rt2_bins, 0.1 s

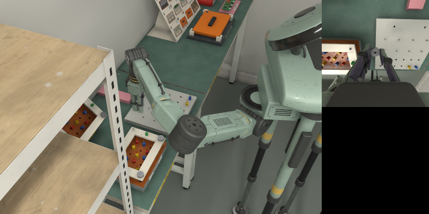R 671 -82 116, 0 -1 -100, -31 -95 0, 22. Base. Camera 501 899 1094, 6 -71 -71, -100 -8 0

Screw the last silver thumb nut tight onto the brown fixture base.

0 130 135 128 129 128 159 255 128 128 128
